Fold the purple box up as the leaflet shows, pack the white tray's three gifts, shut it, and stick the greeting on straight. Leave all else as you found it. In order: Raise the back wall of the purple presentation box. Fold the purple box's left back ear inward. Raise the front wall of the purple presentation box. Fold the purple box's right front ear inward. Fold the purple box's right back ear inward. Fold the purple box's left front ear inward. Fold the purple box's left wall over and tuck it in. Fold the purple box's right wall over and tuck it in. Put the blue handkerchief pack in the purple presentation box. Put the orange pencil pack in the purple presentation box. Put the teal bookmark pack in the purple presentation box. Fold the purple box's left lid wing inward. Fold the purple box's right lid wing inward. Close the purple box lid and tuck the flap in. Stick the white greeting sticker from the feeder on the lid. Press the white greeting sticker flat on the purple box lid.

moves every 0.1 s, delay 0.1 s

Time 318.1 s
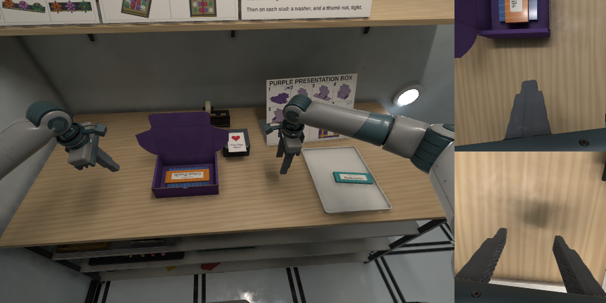C549 R562670378500600500499500600070e622585319 L407650361515598516519513403000e354595277

R595506499500502500500
R595505499500502500500
R595505499e535489470
R594505499500502500500e530489473
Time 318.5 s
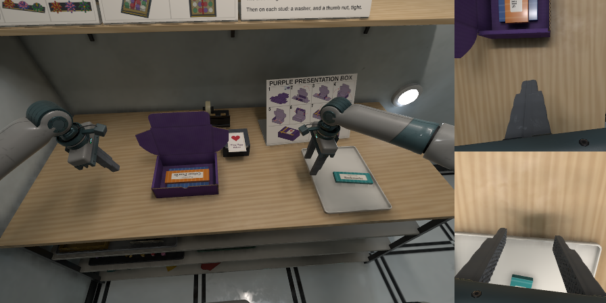C549 R587672378500600500501500600070e632583311 L407650361515598516519513403000e354595277

R594505499500502499500
R594506499
R588512499501502499500
R577523499
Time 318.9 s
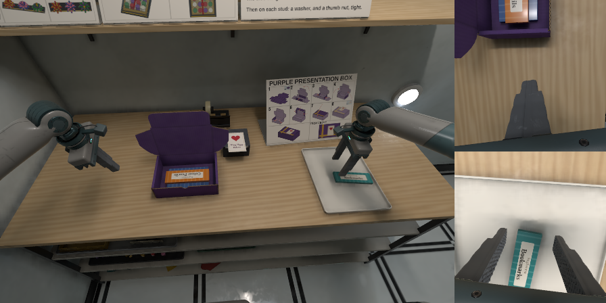C549 R619674378500600499503501600070e643579300 L407650361515598516519513403000e354595278

R557526498
R535519499
hold
hold
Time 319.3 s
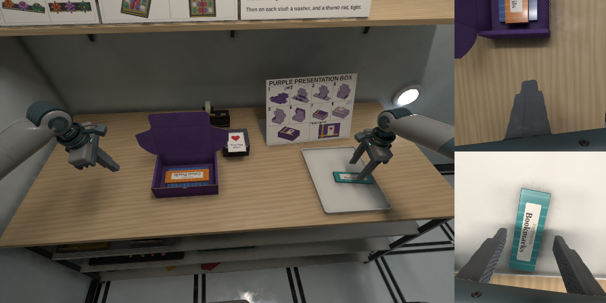C549 R633681377500600500503500600070e643582298 L407650361515598516519513403000e353595277

hold
R500499498500501500500
hold
hold
hold
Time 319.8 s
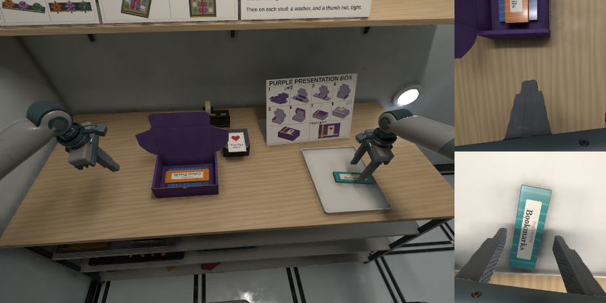C549 R634681377500600500504500600070e643582298 L407650361515598516519513403000e354595278

R500508498500502500494
R500517498500503500500
R500523497500503500500
R499523498
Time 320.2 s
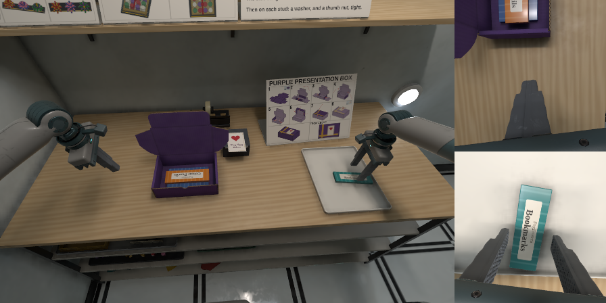C549 R634683377500600500506500600064e643583298 L407650361515598516519513403000e354595278

R499520498
R500517498500501499500
R500511499
R500506499
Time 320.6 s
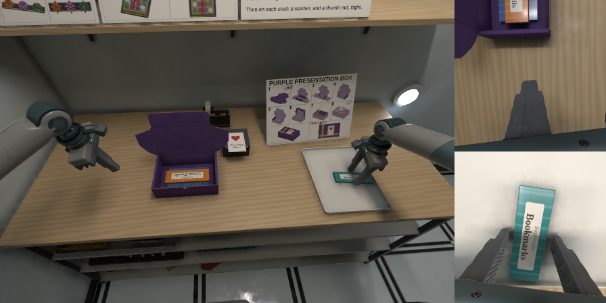C549 R634691376500600499508500600064e640587299 L407650361515598516519513403000e354595277

hold
hold
hold
hold
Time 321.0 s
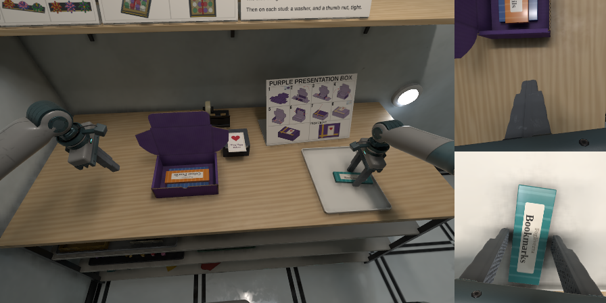C549 R634692377501600499508500600064e640588300 L407650361515598516519513403000e354595278

R499499499500500500495
hold
hold
R500499499500500500495
hold
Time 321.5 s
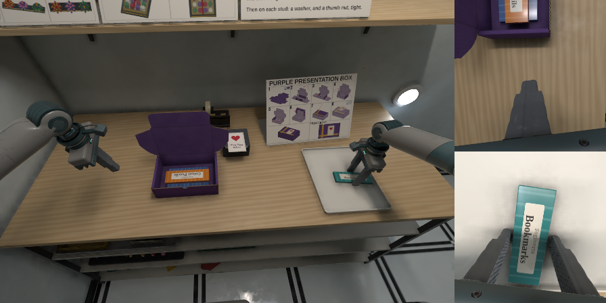C549 R634692377501600499508501600059e640588300 L407650361515598516519513403000e354595278

R500498499501500500495
Re499498503
R500498499500500500495
hold
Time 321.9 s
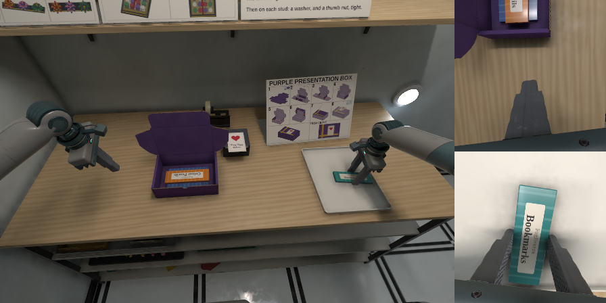C549 R634692376501600500508500600049e640588299 L407650361515598516519513403000e354595277

R499499500500500500495
hold
hold
hold
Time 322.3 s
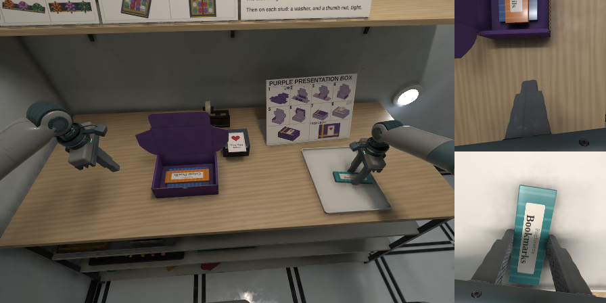C549 R634692377501600499508500600048e640587300 L407650361515598516519513403000e354595277

R497479499
R490463499
R472457499500499500500
R452464498
R436475498500498501500e494494512
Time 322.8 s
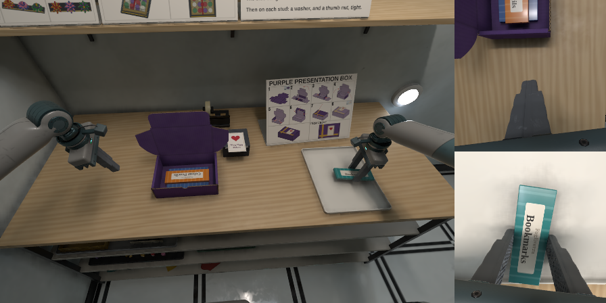C549 R631685377501600500508500600048e642583298 L407650361515598516519513403000e354595277

R427483499500498501500e487499518
R424488499500498501500e483502520
R423490498500498500500e478505524
R423490498500498500500
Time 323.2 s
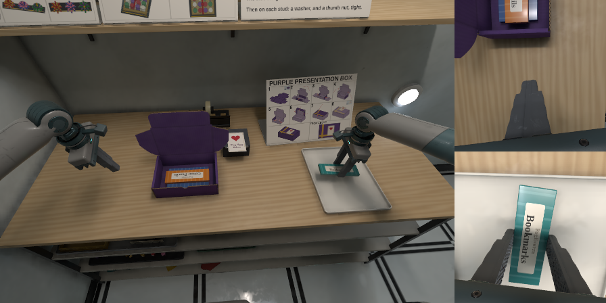C549 R608678377501600500506500600048e639582303 L407650361515598516519513403000e354595278

R422490498500497500500
R423490498
R423490498
R423490499500498501500
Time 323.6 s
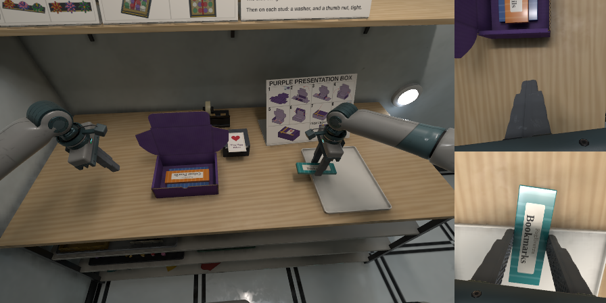C549 R585675377501600500503500600048e631585311 L407650361515598516519513403000e354595278

R423490499500498501500e460506531
R423490499500497501500
R423490499
R423490498500497500500
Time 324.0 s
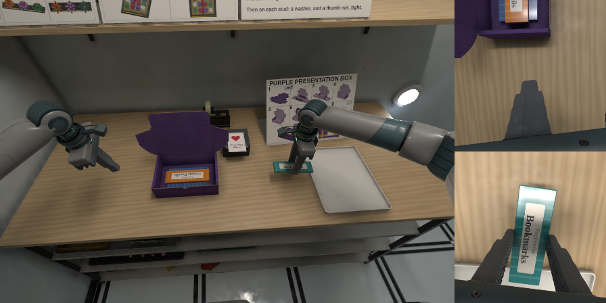C549 R564673377500600500501500600048e622586318 L407650361515598516519513403000e354595277

R423491498
R423491498500498500500
R424492499
R423493499500498500500e438503524
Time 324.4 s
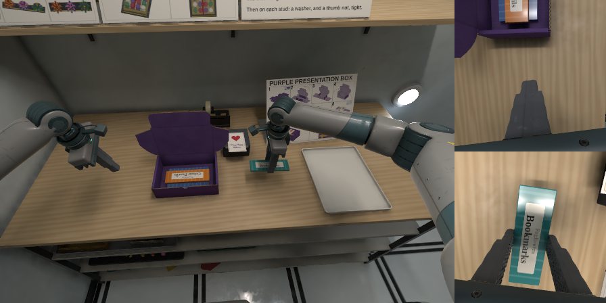C549 R540670377501600500499500600048e607588327 L407650361515598516519513403000e354595277

R423495498e436502522
R423496498
R423497498501498501500
R424497498
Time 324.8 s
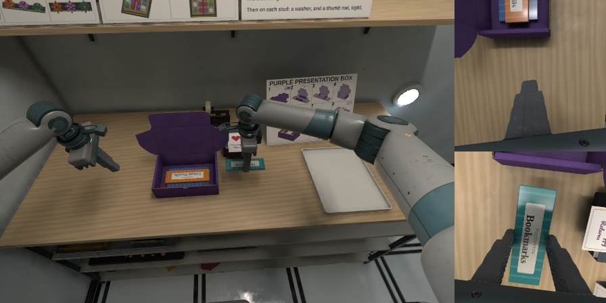C549 R514669378501600499497501600048e584589335 L407651361515598516519513403000e354595277

R424498498
R425498498
R425498498500499500500
R425498498e420495499
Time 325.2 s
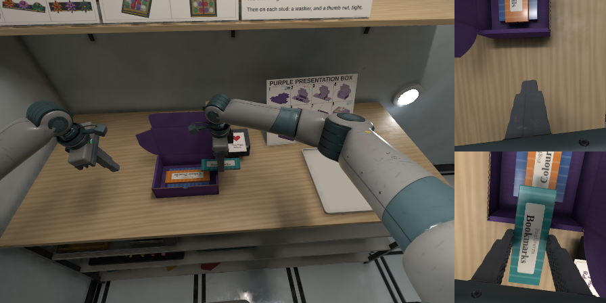C549 R490668378500600500496500600048e562590338 L407650361515598516519513403000e354595277

R426500498
R435509498501499500500
R448521498
R467535498
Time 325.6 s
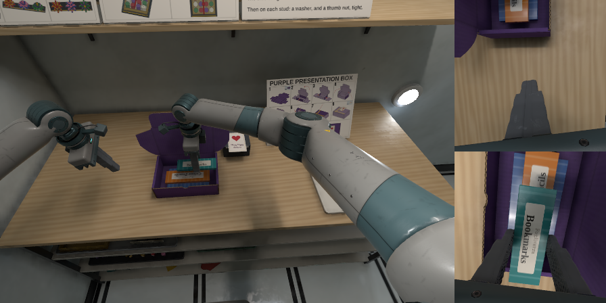C549 R470669378501600499495501600048e544589337 L407650361515598516519513403000e355595277

R484544498
R495543499
R501536499
R502522499
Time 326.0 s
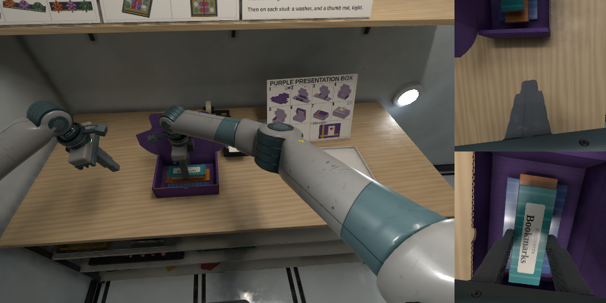C549 R462681378501600499494501600048e531594332 L408650361515598516519513403000e355595278

hold
hold
R502503499
hold
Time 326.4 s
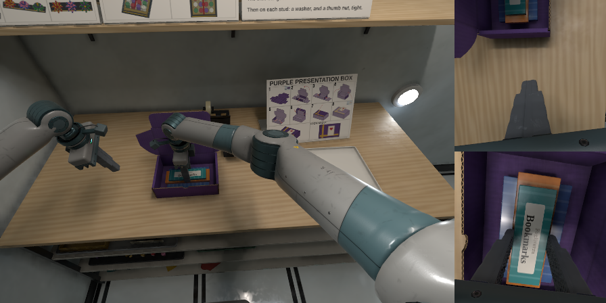C549 R462686378501600500494500600048e529596331 L408650361515598516519513403000e355595278

hold
R502503499500500500512 L505493508498501502530
R502499499 L508487517497503503500
R501479499 L512481525496504505500
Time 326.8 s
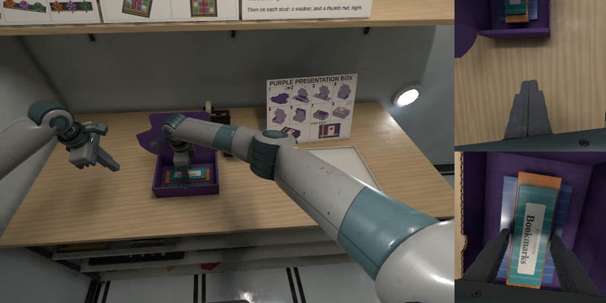C549 R462686378501600499494501600060e529596330 L408650362514598516519513403015e355595278

R501454499e514478513 L513479527495504505500
R502435499500500501500e519469519 L514477528495504506500
R503426498500500502500 L514477528495504506500
R507422500499500504500 L513478528495504506500
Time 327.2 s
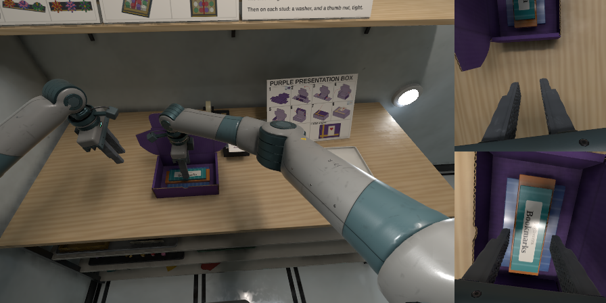C549 R462671378500600500494500600060e535589335 L412643372509599509513508401030e364593293

R511419501499500508500 L513478528495504506500
R519418503499500513500 L513479529495504506500
R526417504498500519500e569477515 L513480530496504505500
R532416505498500523500 L511485532496504505500
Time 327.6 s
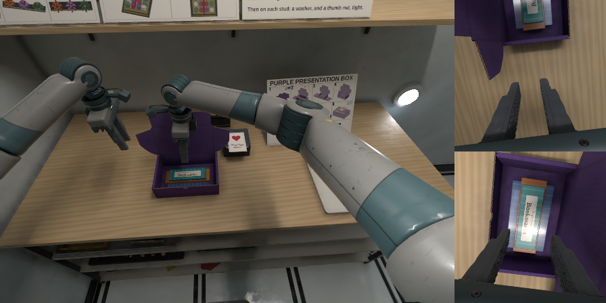C549 R465650379491600500494499600060e545582339 L415638380504600504509503400030e371590303

R535416508498500524500 L508491534497503504500
R532421517498499523500 L504499535
R528430529498499520500 L501505534
R518448546498499515500 L499506525
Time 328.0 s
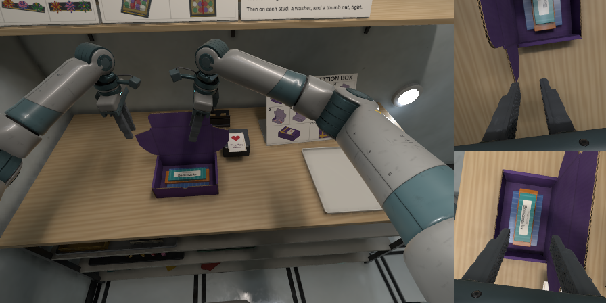C549 R475623383465594499494499600060e570576342 L417636392501600500506500400030e382584315

R510466556
R505482545
R502491527
hold
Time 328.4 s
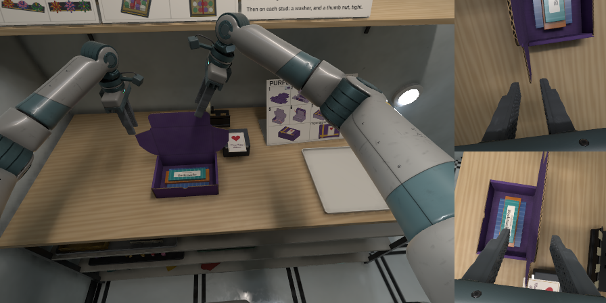C549 R478615397458591496493501600060e569571342 L417637395500600500506500400030e385584317

R502498502501501500500
hold
hold
R496511499500500500469 L501512500
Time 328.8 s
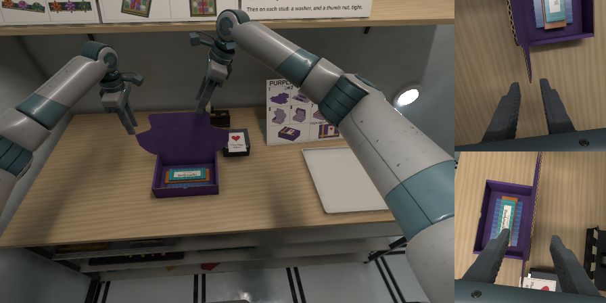C549 R478614399458591497494500600060e567570343 L417637395500600500506500400030e385584317

R491521499 L501526500
R487531498 L501537499
R485534498501500500500e486514497 L502539499
R486535498 L502529499
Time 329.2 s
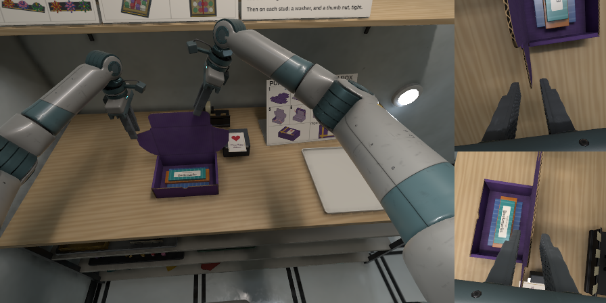C549 R475621399458591497494501600029e565573343 L417645396500600500506500400030e386587316

R487533498
R491524497
R495513498
hold
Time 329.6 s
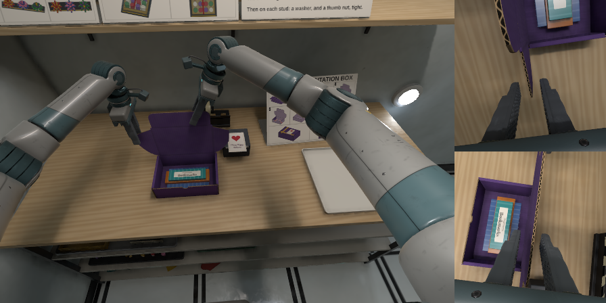C549 R471631398458591498494500600029e562578341 L417651395500600500506500400030e387590315

hold
hold
R501499498
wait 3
L500498498
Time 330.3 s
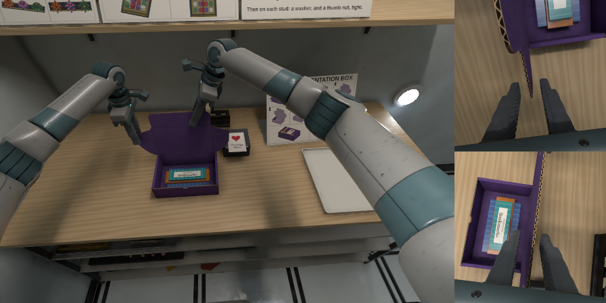C549 R471631398458591498494500600029e561578341 L417651396500600500506500400030e387590315

hold
hold
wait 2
R501499499500500501470 L502499499500500500470
hold
